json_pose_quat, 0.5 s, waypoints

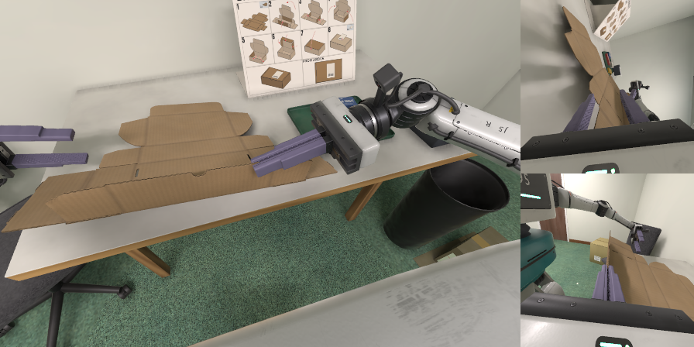R 365 -85 965, -2 97 -26, 100 2 -1, 3. L 548 256 925, -3 -97 -22, -9 -22 97, 60. Base. Head -16 52. Camera 142 -21 1241, 59 -17 -79, -27 -96 0
{"right": {"position": [0.365, -0.085, 0.965], "rotation": [0.436, -0.558, -0.565, -0.425], "gripper": 0.003}, "left": {"position": [0.548, 0.256, 0.925], "rotation": [0.624, 0.780, -0.045, 0.017], "gripper": 0.060}, "base": [0.000, 0.000, 0.000], "head": [-0.278, 0.907]}

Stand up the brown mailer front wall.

{"right": {"position": [0.353, -0.098, 0.999], "rotation": [0.450, -0.546, -0.553, -0.441], "gripper": 0.000}, "left": {"position": [0.547, 0.252, 0.917], "rotation": [0.638, 0.756, 0.118, -0.089]}}
